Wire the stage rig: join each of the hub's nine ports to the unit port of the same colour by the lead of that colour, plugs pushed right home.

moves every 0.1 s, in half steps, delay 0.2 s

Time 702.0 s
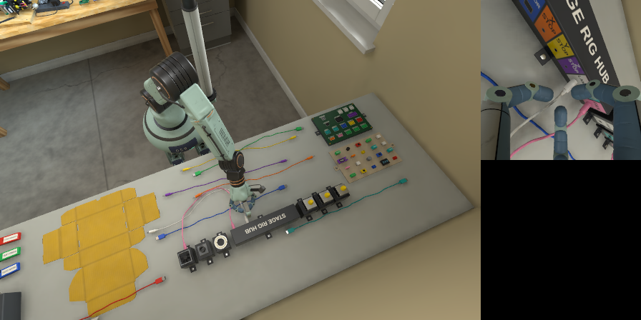C564 R495741308522580444434470431027t500480633i521512634m483510633e447616371

R522488552502464499500
R523490554502464499500i499499500
R523492551502464499500
R525494550502462499500
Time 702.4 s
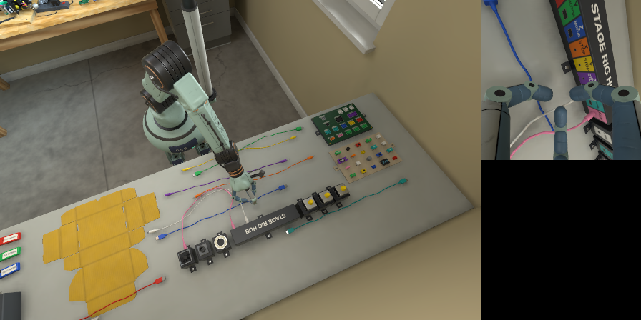C564 R500737319535580452454470416025t500479633i518511633m482510633e444611376

R526496552500462500500
R527498554501464502500
R529498553503464501500
R528500551502464499500
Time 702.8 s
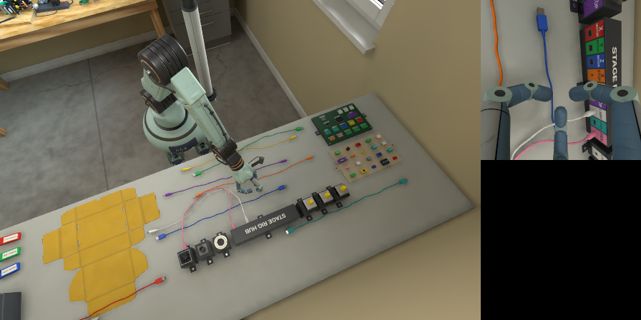C564 R505736331547580463479470407025t500479633i518510633m482510633e442609378

R526502552500462500500
R528502551500462500500
R528504551502462499500
R530506550502464499500
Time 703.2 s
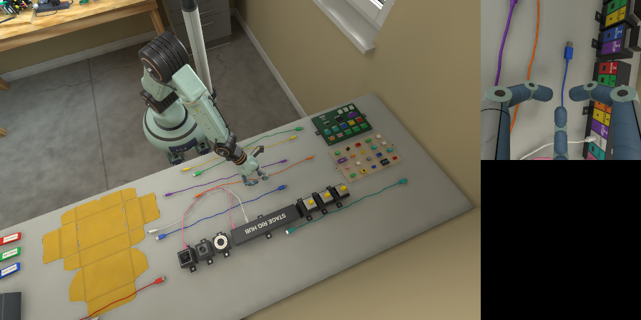C564 R511736342554581477504470405025t500479633i518510633m482510633e443609380

R530508550500464500500
R530508550501462502500
R530510547501464502500
R531514544500464500500
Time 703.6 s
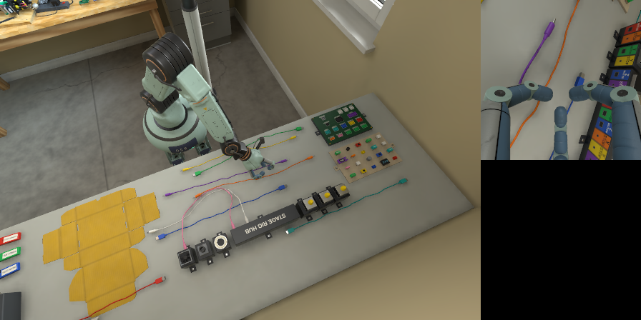C564 R518737353559581493530470409025t500479633i518510633m482510633e446610380

R533520539502464499500
R532522530502468499500
R519516517500480500500
R506506506500492500500
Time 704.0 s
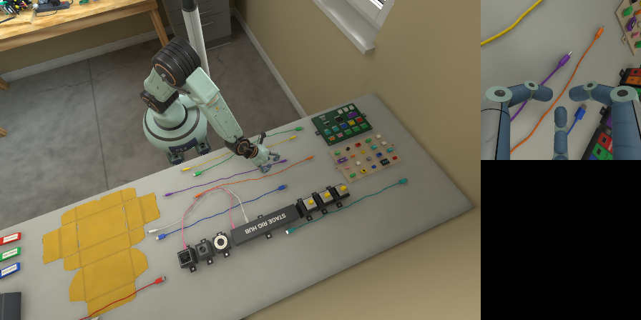C564 R525740363558581509553471420025t500479633i518510633m482510633e451613379

hold
hold
R520516507500498500500
R538532516500496500500
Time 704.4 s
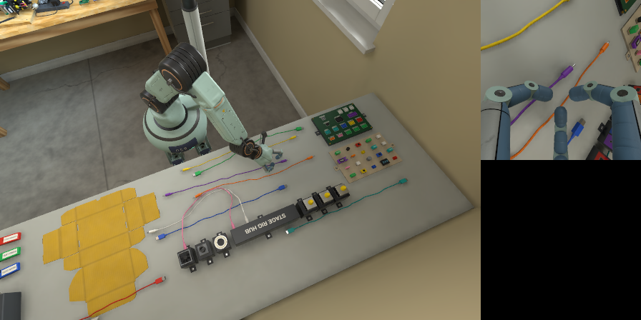C564 R528742366557581514560471426025t500479633i518510633m482510633e453616378

R539538517499494498500
R530536513
R520532507500498500500
R514526504500498500500
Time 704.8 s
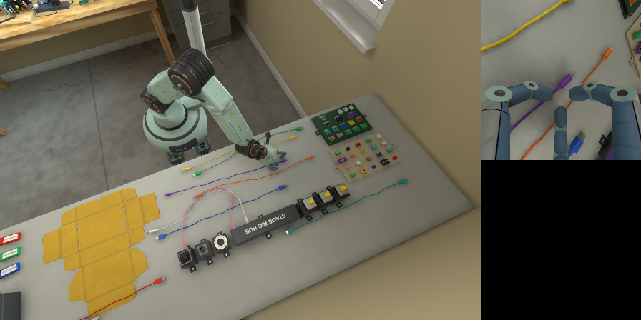C564 R534747368556581516562471428025t500479633i518510633m482510633e459621377

R508516502
R503506501
hold
hold
